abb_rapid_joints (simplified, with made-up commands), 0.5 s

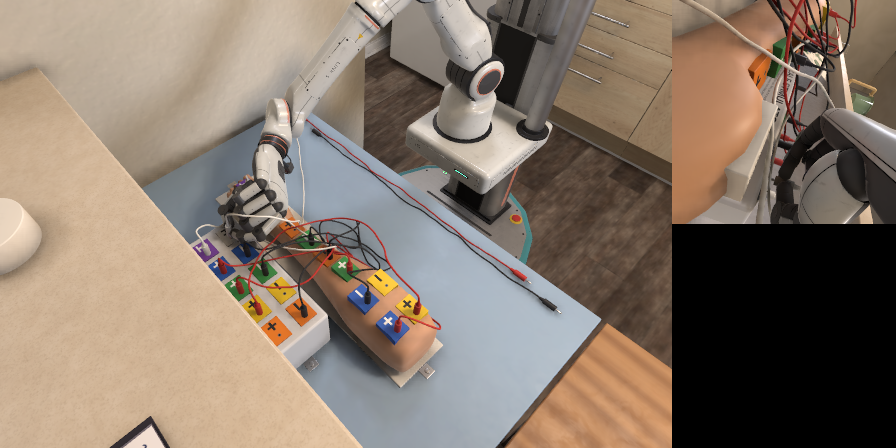R joints 15 28 104 96 63 130, 828 -23 140, 96 -6 -26, 9 99 9, 0, tips 22 54 155, 27 78 158, 9 64 88, -14 62 79, -31 60 72. Torso joints 361. Base. Camera 1013 553 860, -39 -48 -79, -74 67 -3
MoveAbsJ [15.4,28.2,103.6,95.7,63.5,130.3], v10, fine, tool0;
g_MoveTo 0.0;
Set_thumb [21.8,54.2,155.2];
Set_index [27.1,78.5,158.1];
Set_middle [9.5,64.3,88.4];
Set_ring [-14.2,61.6,79.2];
Set_little [-31.5,59.7,71.7];
Set_torso [361.4];
Set_base [0.0,0.0,0.0];

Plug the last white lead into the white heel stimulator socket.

MoveAbsJ [14.9,26.5,101.8,90.3,57.7,140.0], v50, fine, tool0;
g_MoveTo 0.1;
Set_thumb [26.1,66.1,148.8];
Set_index [28.7,65.4,150.6];
Set_middle [9.5,64.3,87.4];
Set_ring [-15.2,61.6,78.2];
Set_little [-31.7,59.8,71.0];
Set_base [0.2,0.0,0.0];
